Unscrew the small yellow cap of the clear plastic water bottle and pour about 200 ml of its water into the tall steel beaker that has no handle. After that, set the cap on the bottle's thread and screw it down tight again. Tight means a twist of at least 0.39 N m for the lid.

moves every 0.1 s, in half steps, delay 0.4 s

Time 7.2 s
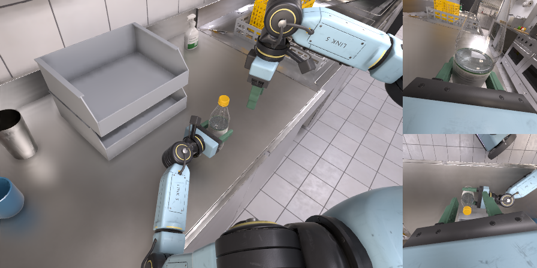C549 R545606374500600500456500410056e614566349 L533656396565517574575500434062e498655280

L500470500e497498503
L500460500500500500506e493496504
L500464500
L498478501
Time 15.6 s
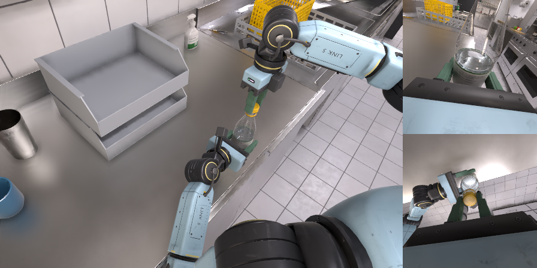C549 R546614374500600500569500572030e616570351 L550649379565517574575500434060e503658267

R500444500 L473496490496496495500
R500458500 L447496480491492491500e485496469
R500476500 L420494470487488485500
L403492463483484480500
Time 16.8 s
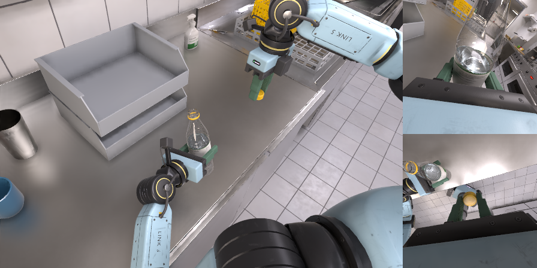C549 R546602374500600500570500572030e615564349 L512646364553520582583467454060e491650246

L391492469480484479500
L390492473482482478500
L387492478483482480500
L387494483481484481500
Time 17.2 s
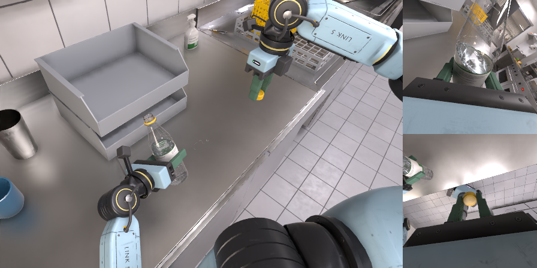C549 R546602374500600500570500572030e615564349 L489644356546525585581449471060e486645239

L387494491480484479500
L386492498480482479500
L387492510481482481500
L391492519481482481500
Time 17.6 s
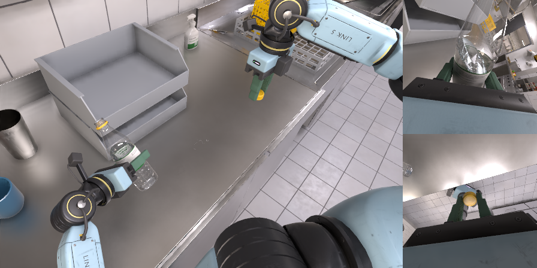C549 R546602374500600500570500572030e615564349 L466643351540529587575434488060e478639238

L393492533481482481500
L399494546481484481500e446456571
L405496557481482481500
L413498563481482481500
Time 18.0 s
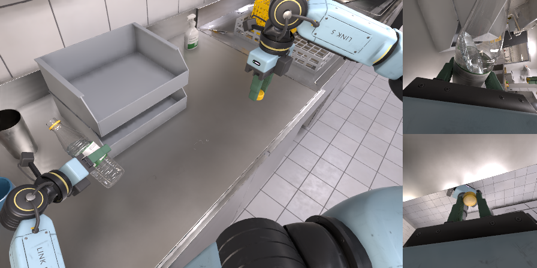C549 R546602374500600500570500572030e615564349 L441641352534536587564423507060e467631244

L434500549485486486500
L459504530491492492500
L482504515495496497500
hold
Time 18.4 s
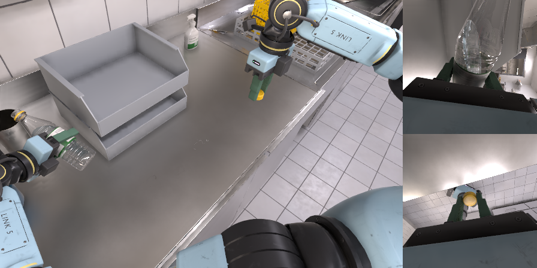C549 R546602374500600500570500572030e615564349 L421641363530542585549416524060e455620262

L500500500
hold
hold
hold
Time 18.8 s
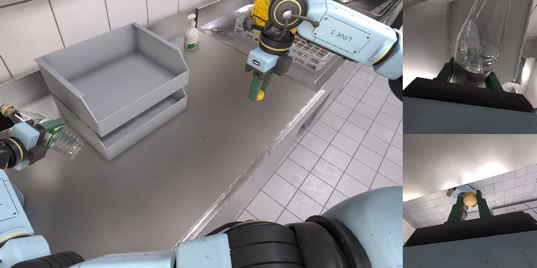C549 R546602374500600500570500572030e614564349 L415641367528545585545416530060e453616268

hold
hold
hold
hold
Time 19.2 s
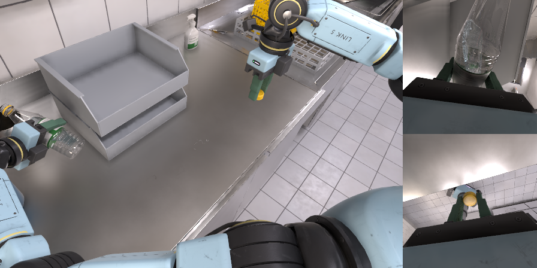C549 R546602374500600500570500572030e614564349 L415641367528545585545416530060e453617268

hold
hold
hold
hold
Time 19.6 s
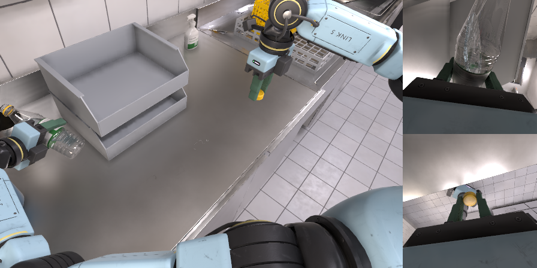C549 R546602374500600500570500572030e614564349 L415641367528545585545416530060e453617268

L496496499495500485500
L493494498490500470500
L497482497488500464500
L503474497488498464500
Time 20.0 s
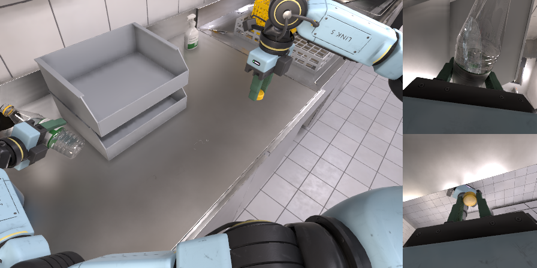C549 R546602374500600500570500572030e614564349 L415641367528545585545416530060e453617268

L506472498491498473500
L504482499492500484500
L500490500497502491500
L500496500499500496500
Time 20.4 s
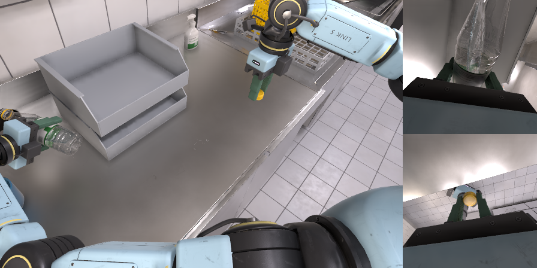C549 R546602374500600500570500572030e614564349 L415638367539543581524410536061e452612275

L502498499499500498500
hold
L498496501499500498500
L500496500
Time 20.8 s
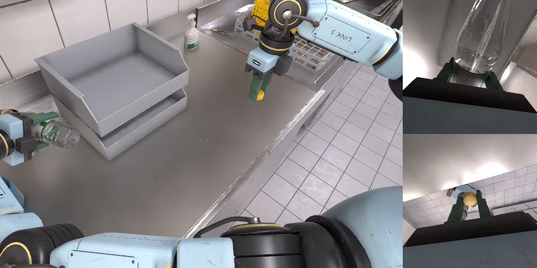C549 R546602374500600500570500572030e614564349 L415636367543542580516409539061e451610277

L500496500499500498500
L499496498
L500496500499500498500
L500496500
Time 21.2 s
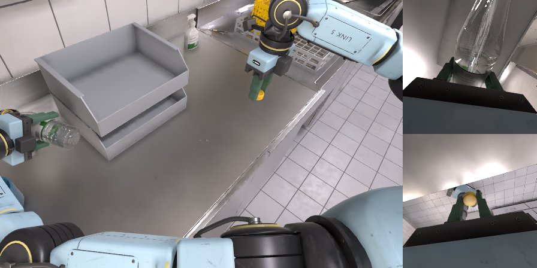C549 R546602374500600500570500572030e614564349 L415636367543542580515409540061e451610278

L500496500499500498500
L501496497499500498500
L500496500499500498500
L500496500499500498500
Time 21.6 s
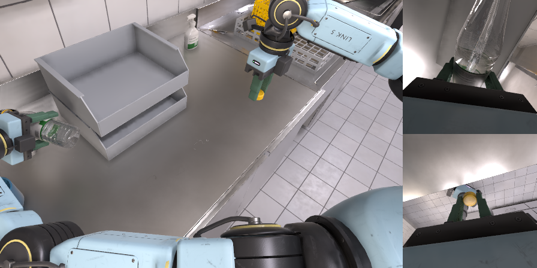C549 R546602374500600500570500572030e614564349 L415635367544542580513409540060e451610278

L500496500
L500496500499500498500
L500496500
L500496500499500498500
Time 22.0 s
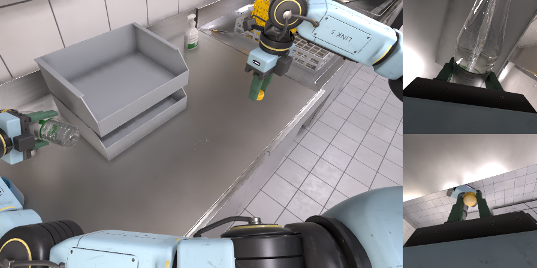C549 R546602374500600500570500572030e614564349 L415635367545542579512409541060e451609279

L500496500499500498500
L499496498499500498500
L501496497499500498500
L500496500499500498500
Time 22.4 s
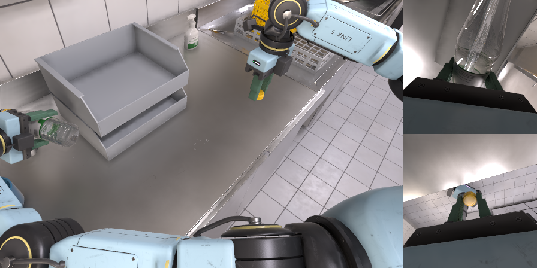C549 R546602374500600500570500572030e614564349 L415634367545541579511409541060e451609279

L500496500499500498500
L500496500
L500496500499500498500
L500496500
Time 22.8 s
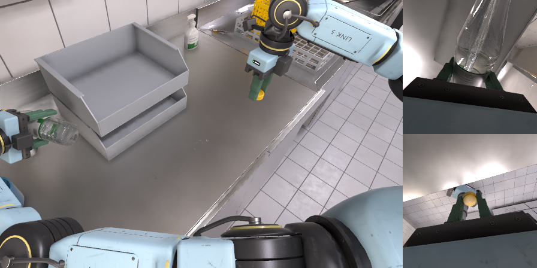C549 R546602374500600500570500572030e614564349 L415634367546541579509410542060e451608280

L500496500499500498500
L500496500499500498500
L500496500499500498500
L500496500499500498500
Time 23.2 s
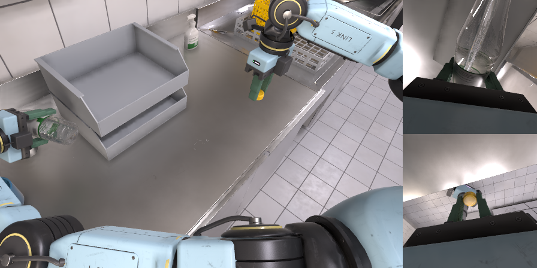C549 R546602374500600500570500572030e614564349 L415633367546541579508410542060e451608280

L500496500499500498500
L500496500499500498500
L500498500499500498500
L500498500499500498500
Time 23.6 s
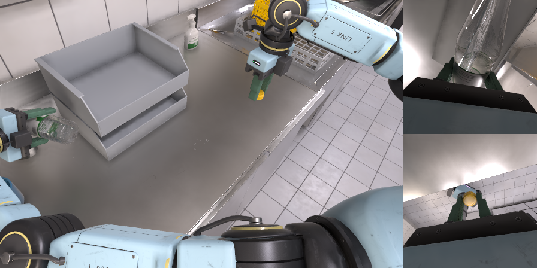C549 R546602374500600500570500572030e614564349 L415632367547540579507410542060e451608281

L500496500499500498500
L500496500499500498500
L500496500499500498500
L500500500500500500500
